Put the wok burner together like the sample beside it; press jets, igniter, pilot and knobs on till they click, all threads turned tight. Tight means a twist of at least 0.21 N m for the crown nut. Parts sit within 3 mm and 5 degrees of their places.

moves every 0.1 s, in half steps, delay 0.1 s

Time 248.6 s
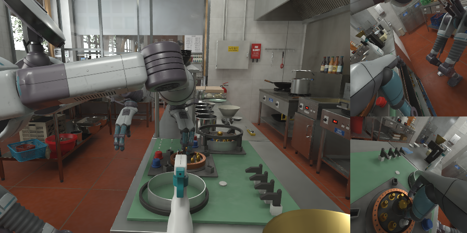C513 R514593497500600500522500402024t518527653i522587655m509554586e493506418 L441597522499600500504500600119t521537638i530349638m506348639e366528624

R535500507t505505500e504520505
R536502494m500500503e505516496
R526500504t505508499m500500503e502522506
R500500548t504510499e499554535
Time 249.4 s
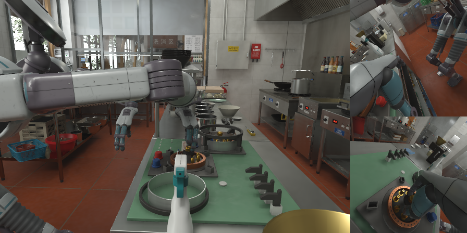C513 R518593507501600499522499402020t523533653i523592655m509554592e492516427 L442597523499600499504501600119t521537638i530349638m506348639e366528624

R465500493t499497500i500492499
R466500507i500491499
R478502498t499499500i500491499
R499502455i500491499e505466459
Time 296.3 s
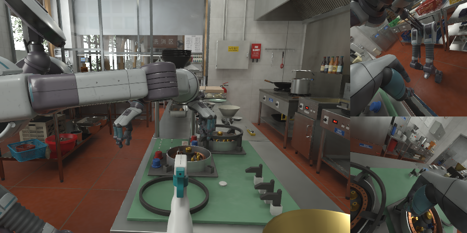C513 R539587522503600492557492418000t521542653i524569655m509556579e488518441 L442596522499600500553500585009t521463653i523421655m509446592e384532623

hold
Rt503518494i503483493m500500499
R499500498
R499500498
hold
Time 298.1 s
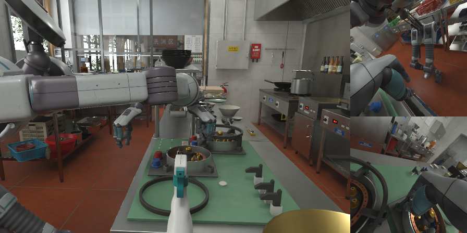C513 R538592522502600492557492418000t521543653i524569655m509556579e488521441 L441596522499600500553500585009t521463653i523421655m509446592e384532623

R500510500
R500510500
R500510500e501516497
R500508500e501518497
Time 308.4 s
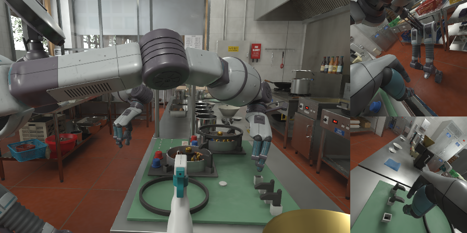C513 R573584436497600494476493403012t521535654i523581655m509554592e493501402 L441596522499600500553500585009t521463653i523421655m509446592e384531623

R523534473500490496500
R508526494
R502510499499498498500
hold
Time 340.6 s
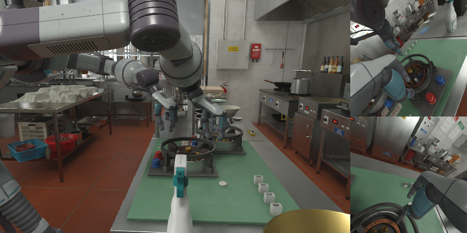C513 R542572485502600499584497446015t521533653i523583654m509554585e488478397 L491574518501600498415502553016t521467653i523418655m509445585e393507619

R519414488t500488500i499512500m499500506e489450485 L481416512t500512500i499489500m500500506
R513440490 L483438511t500509500i499491500
R510460494 L490460508t500505500m500500502
Ri500501500m500501501 L499482503t500501500
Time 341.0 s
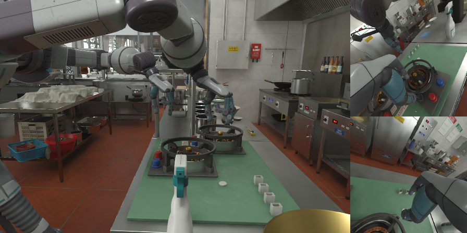C513 R545555483502600499584497446036t521519653i521598654m508553592e486468393 L487556520501600498415502553036t521481653i522405655m509445592e388501620

R504496498
L500500500
hold
hold
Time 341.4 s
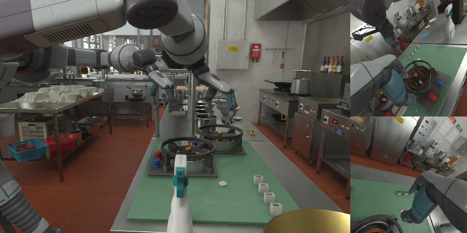C513 R546552483502600499584498446039t521518653i521599654m508554593e486466393 L487554521500600498415501553038t521482653i521402655m509446593e387500621

hold
hold
hold
hold
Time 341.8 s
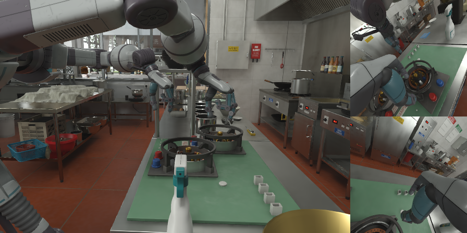C513 R546552483502600499584497446039t521517653i521599654m508554593e486466393 L487554521500600498415501553038t521482653i521402655m509446593e387500621

hold
L500500500
hold
hold
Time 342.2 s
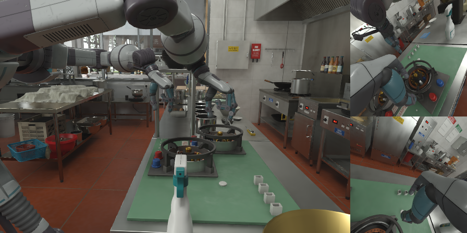C513 R546552483502600499584497446039t521517653i521599654m508554593e486466393 L487554521500600498415501553038t521482653i521402655m509446593e387500621

hold
hold
hold
hold
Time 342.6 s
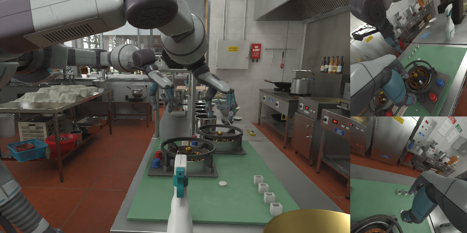C513 R546552483502600499584497446039t521517653i521599654m508554593e486466393 L487554521500600498415501553038t521482653i521402655m509446593e387500621

done
